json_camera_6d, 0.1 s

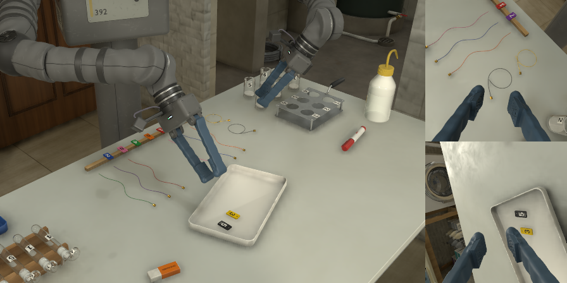R -1 62 1093, 50 87 -1, -56 33 77, 30. L 138 -122 1435, -58 70 41, -3 -52 85, 35. Camera 753, 2 -85 -52
{"right": {"position": [-0.001, 0.062, 1.093], "rotation": [-0.665, 0.378, -0.644, -0.555, 0.325, 0.765], "gripper": 0.030}, "left": {"position": [0.138, -0.122, 1.435], "rotation": [-0.812, -0.484, -0.325, -0.031, -0.521, 0.853], "gripper": 0.035}}

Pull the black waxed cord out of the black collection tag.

{"right": {"position": [-0.002, 0.059, 1.092], "rotation": [-0.664, 0.380, -0.644, -0.557, 0.324, 0.765], "gripper": 0.030}, "left": {"position": [0.139, -0.124, 1.434], "rotation": [-0.810, -0.486, -0.327, -0.029, -0.524, 0.851], "gripper": 0.035}}
